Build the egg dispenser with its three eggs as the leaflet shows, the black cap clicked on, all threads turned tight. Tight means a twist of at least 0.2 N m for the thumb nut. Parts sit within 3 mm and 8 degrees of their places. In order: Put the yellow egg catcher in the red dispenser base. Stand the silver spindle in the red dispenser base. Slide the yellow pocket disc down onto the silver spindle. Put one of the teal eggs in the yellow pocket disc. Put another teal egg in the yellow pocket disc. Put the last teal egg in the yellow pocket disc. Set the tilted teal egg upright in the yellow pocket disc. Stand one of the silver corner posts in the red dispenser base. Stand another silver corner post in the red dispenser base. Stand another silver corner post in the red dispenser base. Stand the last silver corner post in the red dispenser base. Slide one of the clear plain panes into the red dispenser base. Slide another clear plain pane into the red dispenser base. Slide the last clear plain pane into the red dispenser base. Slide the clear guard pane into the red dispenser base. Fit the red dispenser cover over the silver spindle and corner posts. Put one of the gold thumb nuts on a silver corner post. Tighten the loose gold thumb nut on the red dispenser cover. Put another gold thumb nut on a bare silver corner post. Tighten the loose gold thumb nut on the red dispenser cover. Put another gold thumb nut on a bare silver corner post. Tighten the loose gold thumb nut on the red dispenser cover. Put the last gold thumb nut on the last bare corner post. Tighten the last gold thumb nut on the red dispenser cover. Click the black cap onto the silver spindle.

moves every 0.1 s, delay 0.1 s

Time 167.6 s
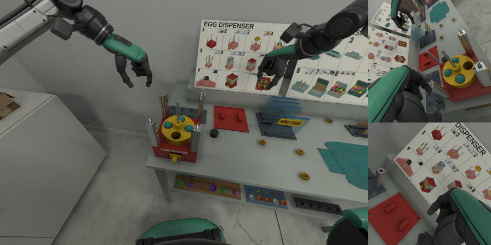C549 R568563354500600498482502598023t515520624i515574625m506543574r490540566l479539560e623524260 L460556340500600501401500483024t515480624i515426625m506456574r490460566l478461560e398535274 E494541

R452519522501510500500 L450496484499478500500
R452518523501510500500 L450496485499478500500
R451518524501510500500 L449496484500477500500
R451518523501510500500 L449495484500477500500
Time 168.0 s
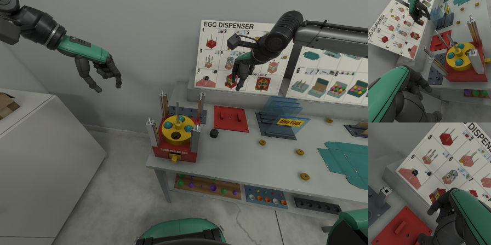C549 R547571364500600499496501600023t515520624i515574625m506543574r490540566l479539560e612519277 L439555333500600500412500452024t515480624i515426625m506456574r490460566l478461560e383534256 E494541

R452518522500510500500e456496538 L449495483499478500500
R455516521500510500500e456497532 L449494484500478500500
R460515519501509500500e458501527 L449495484500477500500
R473514513e470504518 L450495484500477500500
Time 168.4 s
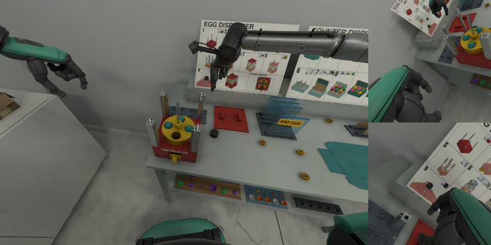C549 R527578372499600499510502599023t515520624i515574625m506543574r490540566l479539560e594517293 L417553326500600501433501425024t515480624i515426625m506456574r490460566l478461560e375533237 E494541

R487514507501503500500 L450496484499478500500
R497507503 L451494484500478500500
R500503500 L451495484500478500500
L454495485500479500500
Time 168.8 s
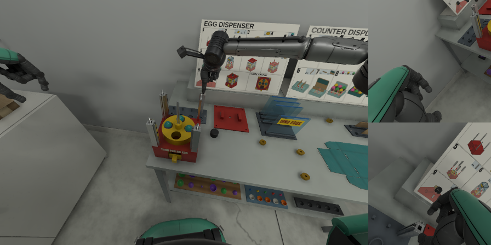C549 R521583375499600499514501599023t515520624i515574625m506543574r490540566l479539560e585519298 L396551319501600501462501408024t515480624i515426625m506456574r490460566l478461560e372530220 E494541

L459496487499482501500
L470497490499487501500
L480498494500491500500
L490499497500495500500
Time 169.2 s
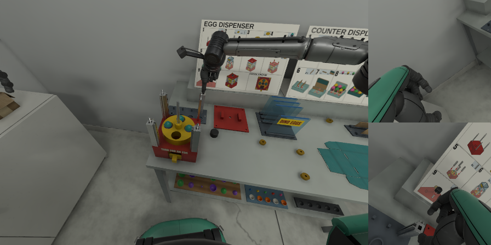C549 R521583375499600500514500599023t515520624i515574625m506543574r490540566l479539560e585519298 L381549313501600501484501401024t515480624i515426625m506456574r490460566l478461560e373528211 E494541

hold
hold
hold
hold
R501509500
